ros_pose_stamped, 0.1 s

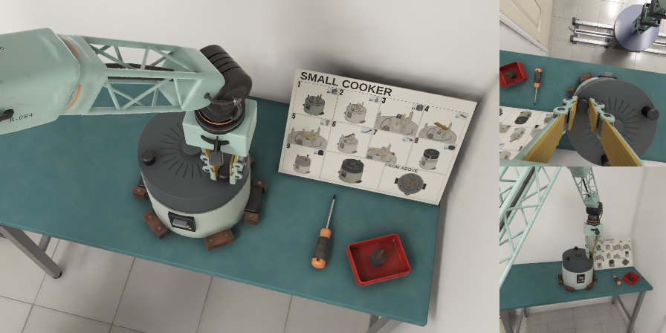R 678 -501 1013, 0 0 -100, 0 100 0, 29. Base. Camera 168 -679 2141, 43 10 -90, 24 -97 0
pose: {position: {x: 0.6782, y: -0.5013, z: 1.0127}, orientation: {x: 0.002, y: -1.000, z: -0.001, w: 0.002}}
gripper: {position: 0.0286}
base: {forward: 0.0000, left: 0.0000, turn_left: 0.000}

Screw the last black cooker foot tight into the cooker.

pose: {position: {x: 0.6780, y: -0.5011, z: 1.0140}, orientation: {x: -0.164, y: -0.987, z: 0.003, w: 0.000}}
gripper: {position: 0.0000}
